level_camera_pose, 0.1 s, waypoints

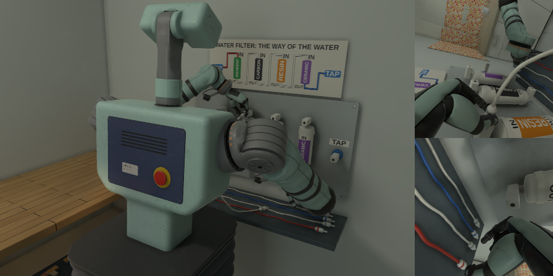R 344 564 1108, 33 85 -42, 78 0 63, 27, tips 12 12 104, 13 67 106, 5 36 62. L 147 278 1301, 31 88 36, -85 9 51, 2, tips 16 -29 104, 14 -50 105, 6 -38 52. Camera 1433, 0 28 96, 100 -1 0
R586641527533585458578500563027t500500500i500500500m500500500 L537570575531588536415509551002t500500500i500500500m500500500

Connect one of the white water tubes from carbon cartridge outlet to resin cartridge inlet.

R576640534544584469558500582016t500507500i500491499 L537570576532588536415510551000t502467482i506533480
